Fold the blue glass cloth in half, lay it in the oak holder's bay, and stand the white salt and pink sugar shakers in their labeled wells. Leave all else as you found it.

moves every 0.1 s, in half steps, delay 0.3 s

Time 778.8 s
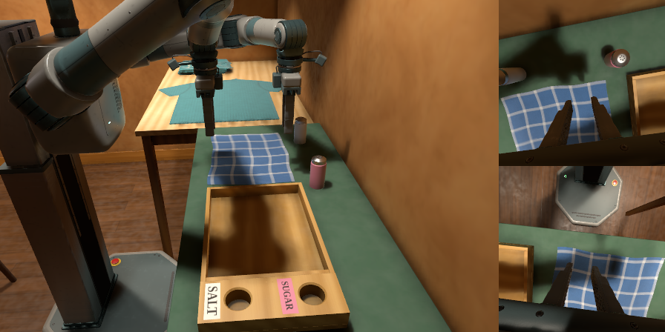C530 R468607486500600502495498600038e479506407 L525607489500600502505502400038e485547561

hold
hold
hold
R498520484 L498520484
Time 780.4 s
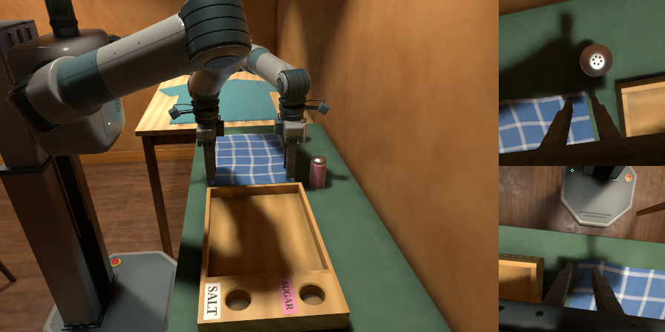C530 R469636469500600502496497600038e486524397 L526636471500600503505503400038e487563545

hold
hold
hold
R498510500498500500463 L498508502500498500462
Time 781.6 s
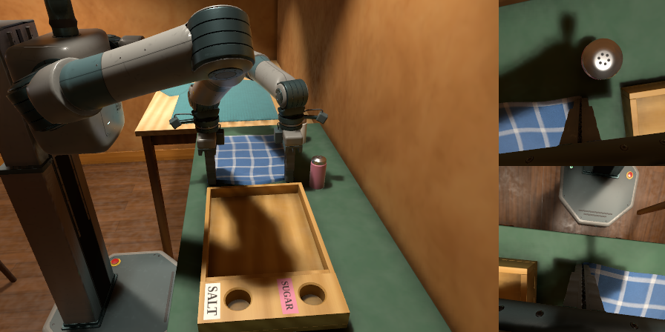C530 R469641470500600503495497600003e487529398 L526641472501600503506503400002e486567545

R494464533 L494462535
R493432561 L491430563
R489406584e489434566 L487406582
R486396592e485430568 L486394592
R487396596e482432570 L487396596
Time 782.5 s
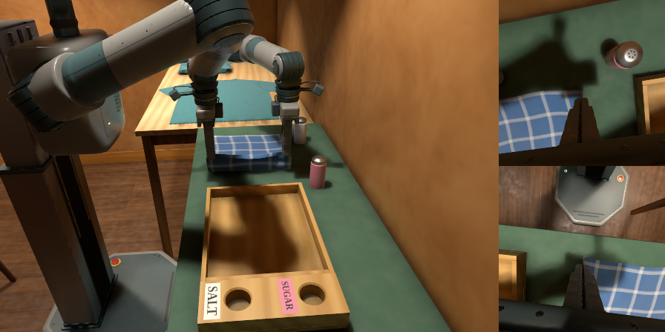C530 R467625485500600502495498600003e485516411 L525624487501600502506502400002e485557562

R488474630 L488472630
R491498632 L489496632
R490524628 L490522626e459514597
R489544618 L491544616
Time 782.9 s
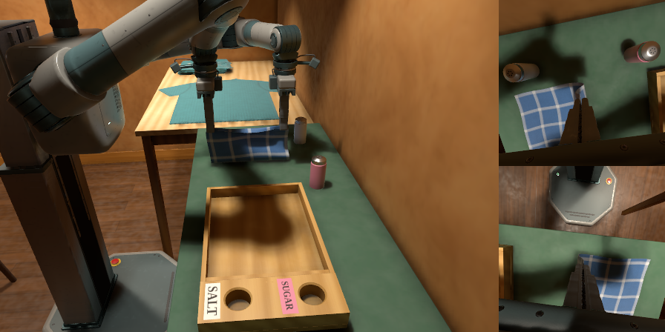C530 R466611502500600502495498600003e483509426 L523611505500600502505502400002e481550578

R490562606e498548611 L490560604502500500500
R490572594 L488572594
R490578588502502500500 L490578588
R491582583 L489582586
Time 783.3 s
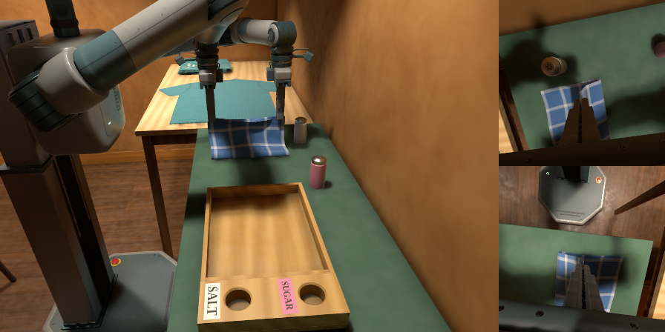C530 R465614524500600501495499600003e483513447 L522613526500600502505502400002e474551595

R491582582 L491580582
R490578576 L490576576
R493566561 L493564561
R495554545 L493552543
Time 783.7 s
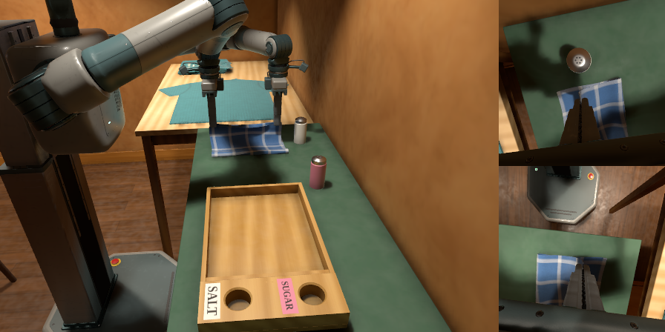C530 R464626539499600501496499600003e482522464 L521626541500600502505502400002e468558606

R497532525 L497532525
hold
L498504502
hold
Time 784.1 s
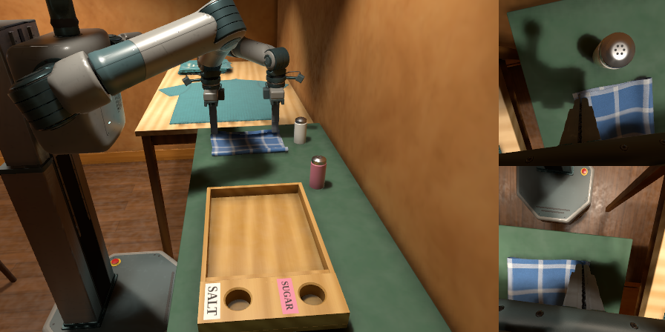C530 R463637550499600501496499600003e480532475 L520638553500600502505502400002e463565613

R498500498
hold
hold
hold
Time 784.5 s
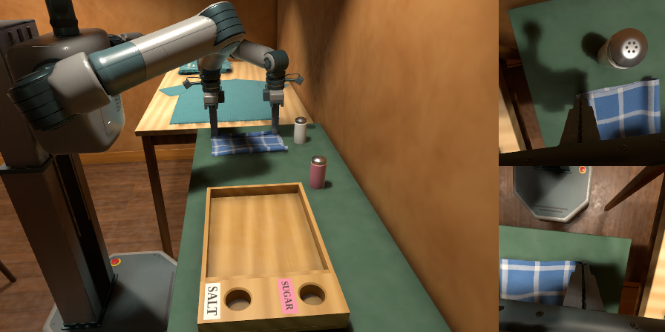C530 R462639552500600502496498600003e480533477 L520639554501600502505502400002e462566614

R500498496
hold
hold
R498500496
hold
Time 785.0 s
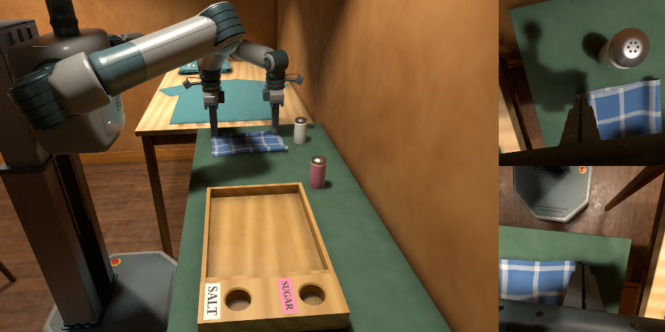C530 R462640552500600502496498600003e480533477 L520639554501600503505503400002e462566614

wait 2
R500498498500500500536 L496502496500502500536
hold
L498500498500500500500
hold
R497496510 L497496510
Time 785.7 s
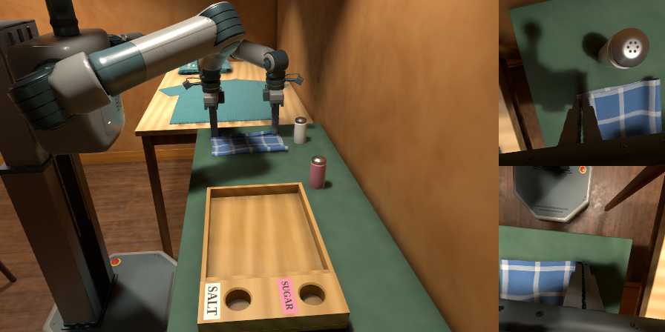C530 R462640551500600502496498600014e480533476 L520639554500600503504502400019e462566614

R496496533 L496496533
R495478543e495528523 L497478543
R496446535e499514508 L496444535
R500422500 L500420500
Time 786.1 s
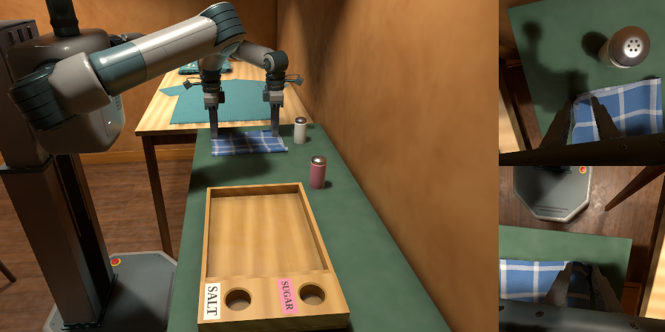C530 R463640552500600502496498600039e480533477 L520640554500600502504502400038e462566615

R503416455e509478477 L501414456e523454475
R505426419e523446421 L503426417
R506442395502500500500 L506442395
R509452382 L507454384
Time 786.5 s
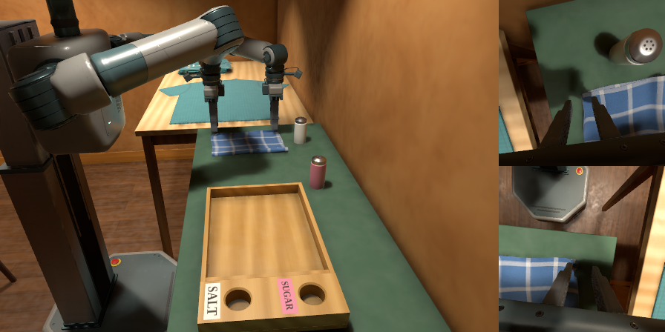C530 R462634558499600502496498600039e479535478 L519633560501600502505502400038e459563618

R506460379 L507460381
R506464379 L507462381
R505466381 L507464382
R504470393 L506468393
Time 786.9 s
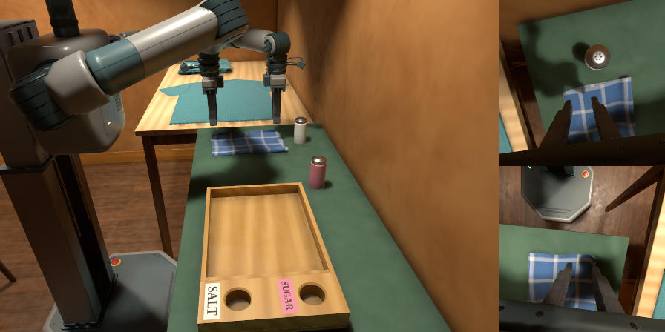C530 R464623543500600503496497600039e483525464 L521623545500600503504503400038e466556609

R504474411 L504474413
R501482437 L501482439
R500490466 L500488468
L498494486
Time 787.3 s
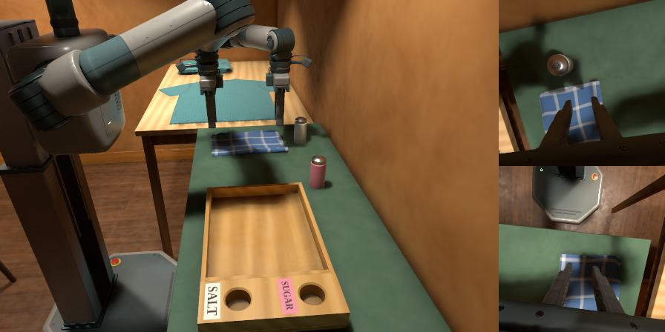C530 R465617524500600503496497600039e486519446 L522617527500600503504503400038e474554595

hold
R498498498
hold
hold
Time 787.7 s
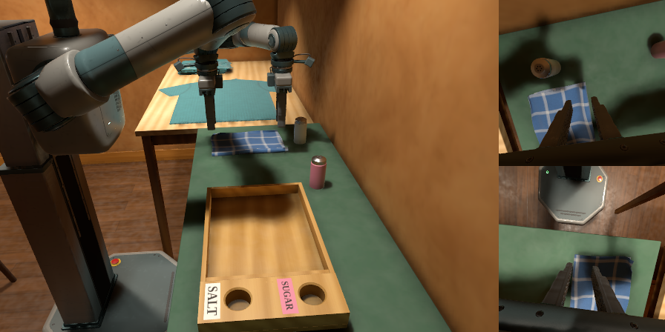C530 R465615516500600503496497600039e486517438 L523615519500600503505503400038e477553589

hold
L498498498
L498498496
hold
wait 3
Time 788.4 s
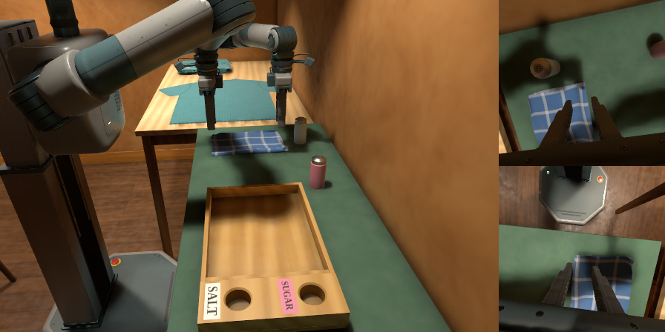C530 R465615516500600502496498600039e486517438 L522615519500600502504502400038e477553589

R503530494500498500500 L502528500500498500500e502512498
R507562491500496500500 L504562500500496500500e505530493
R511594489500494500500 L508596499500494500500
R513608489500494500500 L510610499500494500500
R511602489500494500500 L508602499500494500500
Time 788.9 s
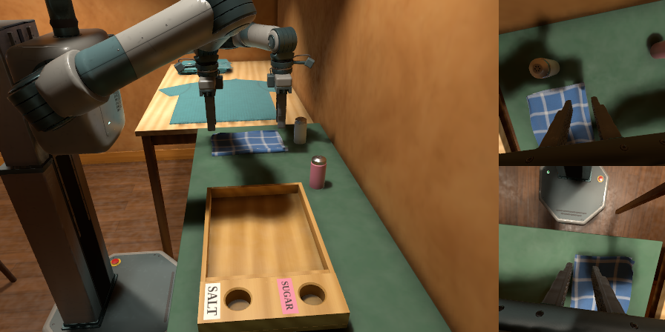C530 R466617516500600502496498600039e486518439 L523617519500600502505502400038e477553589

R507586491 L506584499
R503564494 L502562498
R502546496 L500544498
R500526498 L498526500
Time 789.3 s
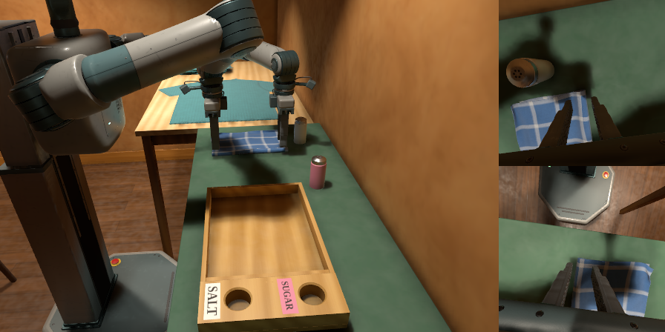C530 R468634514499600502492498600039e490528440 L524634519500600503508503400038e478562588

L498512500
hold
hold
R498506496500500498462 L498504500500500500462
